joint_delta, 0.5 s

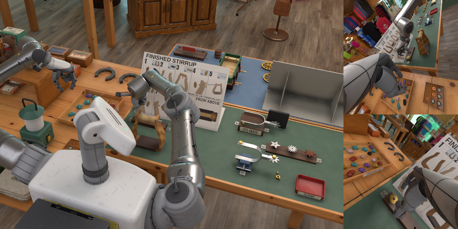R joints 100 4 -104 37 -83 44 -141, 749 200 73, 0 0 -100, 94 34 0, 23, tips 15 23 122, 17 78 124, 7 47 80, -11 43 71. L joints 37 91 -17 109 109 -70 -14, 569 441 252, 0 0 -100, -71 71 0, 13, tips 15 -30 134, 16 -72 135, 7 -47 80, -11 -44 71. Torso joints 723. Base. Camera -523 -393 1183, 74 24 -63, 34 -94 3

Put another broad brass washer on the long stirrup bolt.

R466477490472487477500501t500500500m500500500r500500500 L500500500500500500500501t500500500i500500500m500500500r500500500 B500500500
